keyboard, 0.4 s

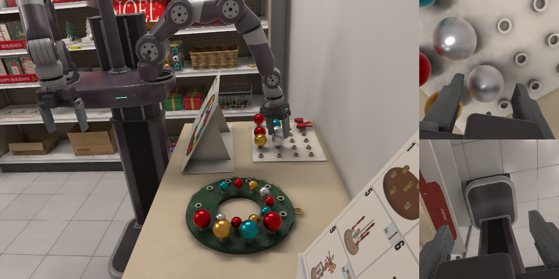R -458 354 831, 0 100 0, -100 0 9, 94. L 224 543 1059, 13 99 -1, 67 -10 -73, 61. Base. Camera 616, -4 46 89, 100 8 0

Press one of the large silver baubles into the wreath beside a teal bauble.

L> f25 s1
